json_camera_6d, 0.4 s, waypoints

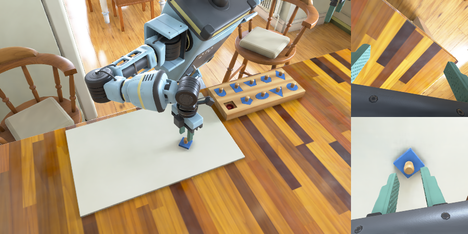R 38 62 998, 0 67 74, 62 58 -53, 33. L 705 -461 1235, 0 67 74, 68 -54 49, 110. Base. Camera 853, 0 -67 -74
{"right": {"position": [0.038, 0.062, 0.998], "rotation": [0.786, -0.460, 0.413, 0.618, 0.584, -0.526], "gripper": 0.033}, "left": {"position": [0.705, -0.461, 1.235], "rotation": [-0.729, -0.506, 0.461, 0.684, -0.543, 0.487], "gripper": 0.110}, "base": [0.000, 0.000, 0.000]}

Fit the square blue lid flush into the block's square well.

{"right": {"position": [0.039, 0.084, 1.026], "rotation": [0.786, -0.459, 0.414, 0.618, 0.584, -0.527], "gripper": 0.033}, "left": {"position": [0.705, -0.461, 1.234], "rotation": [-0.729, -0.506, 0.461, 0.685, -0.543, 0.487], "gripper": 0.110}, "base": [0.000, 0.000, 0.000]}
